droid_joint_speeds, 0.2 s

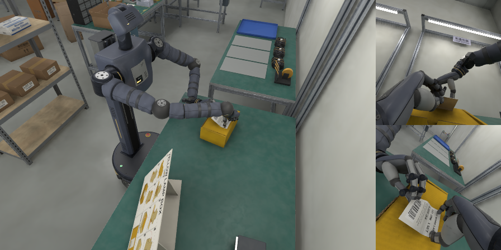R joints 83 1 -84 37 112 -63 -55, 655 65 912, 1 2 -100, 11 99 2, 29, tips 14 16 124, 15 77 125, 6 43 74, -10 40 66, -21 39 59. L joints 46 42 -90 105 105 67 -18, 564 80 938, 79 -60 -14, -45 -40 -80, 0, tips 14 -40 125, 23 -51 124, 6 -54 125, -10 -43 56, -22 -42 51. Torso joints 661. Base. Camera 833 -823 1797, -30 62 -72, 89 46 2

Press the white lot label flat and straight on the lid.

[0.00, 0.01, 0.00, 0.02, 0.00, 0.01, 0.00, 0.70, 0.000, 0.000, 0.000, 0.000, 0.000, 0.000, 0.000, 0.000, 0.000, 0.000, 0.000, 0.000, 0.000, 0.000, 0.000, 0.01, 0.01, 0.02, 0.03, 0.03, 0.00, -0.04, 1.00, 0.000, 0.000, 0.000, 0.000, 0.000, 0.000, 0.000, 0.000, 0.000, 0.000, 0.000, 0.000, 0.000, 0.000, 0.000, -0.001, 0.000, 0.000, 0.00]
